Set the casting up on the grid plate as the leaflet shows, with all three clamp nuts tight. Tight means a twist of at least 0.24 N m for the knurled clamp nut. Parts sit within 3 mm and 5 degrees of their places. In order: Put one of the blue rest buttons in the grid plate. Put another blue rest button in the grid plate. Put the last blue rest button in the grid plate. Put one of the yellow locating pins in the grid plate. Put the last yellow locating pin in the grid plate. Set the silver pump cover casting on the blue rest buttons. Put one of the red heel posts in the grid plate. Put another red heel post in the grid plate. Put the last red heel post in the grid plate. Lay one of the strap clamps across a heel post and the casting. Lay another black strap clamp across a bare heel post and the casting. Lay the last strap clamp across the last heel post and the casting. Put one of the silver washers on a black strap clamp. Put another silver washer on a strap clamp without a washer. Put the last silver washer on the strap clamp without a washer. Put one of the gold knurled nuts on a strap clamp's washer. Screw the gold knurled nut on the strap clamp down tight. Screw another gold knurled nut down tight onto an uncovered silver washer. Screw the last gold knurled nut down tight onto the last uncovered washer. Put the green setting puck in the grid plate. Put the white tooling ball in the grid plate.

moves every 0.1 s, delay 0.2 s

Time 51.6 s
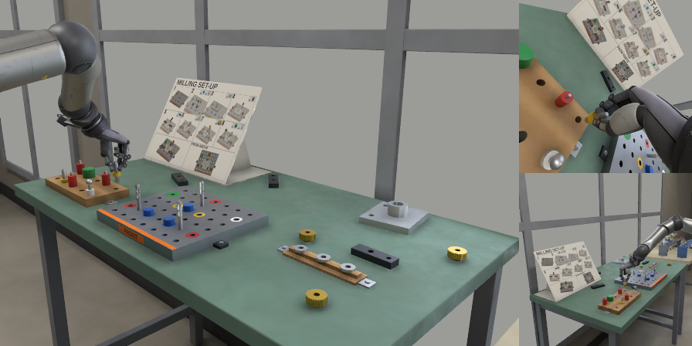C516 R411584549500600500571500570004t513530604i520548605m505546605r491535548e419507468

R557491457e532497448
R558495456e529501447
R558499456e525504448
R558503456e521506449
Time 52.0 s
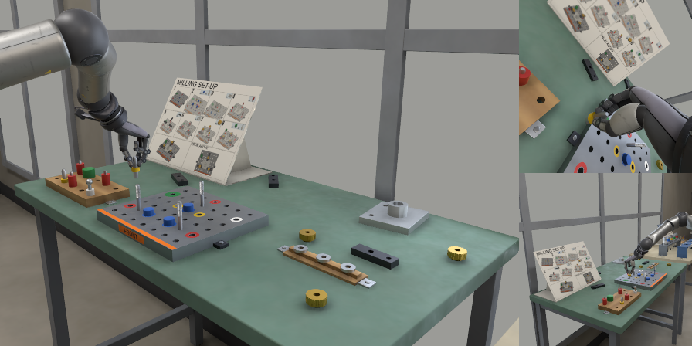C516 R428580536500600500571500570004t513530604i520548605m505546605r491535548e428505452

R556510457e518511453
R551517460e514514460
R538523470e510516474
R524526481
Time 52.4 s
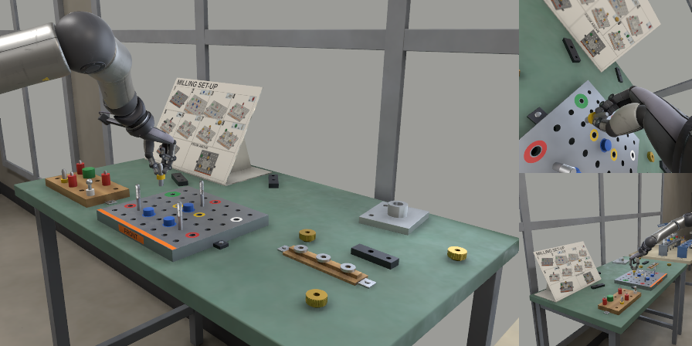C516 R446582523500600500571500570004t513530604i520548605m505546605r491535548e434507437

R511520491
hold
hold
hold
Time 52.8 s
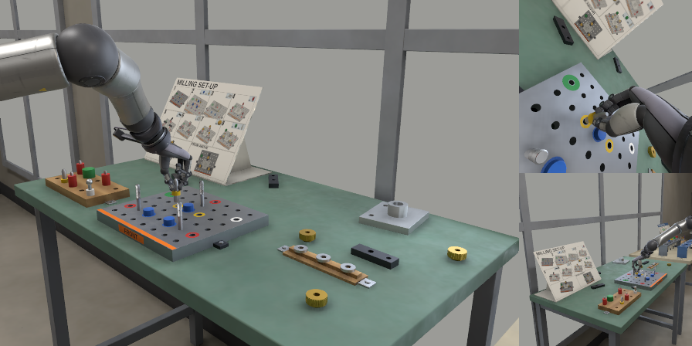C516 R452589518500600500571500570004t513530604i520548605m505546605r491535548e436511434

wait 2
R500500500
R501501500
R501503500
R500505500t500509497i498493498m500497499r500501499
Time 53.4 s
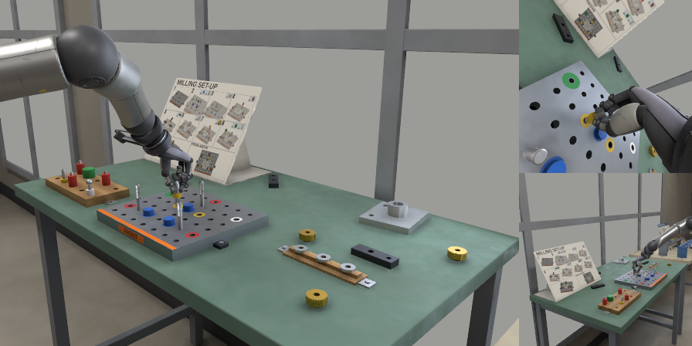C516 R453589518500600500571500570004t513530604i520548605m505546605r491535548e436511434

R499506500
R499507500
R499507500
R499507500
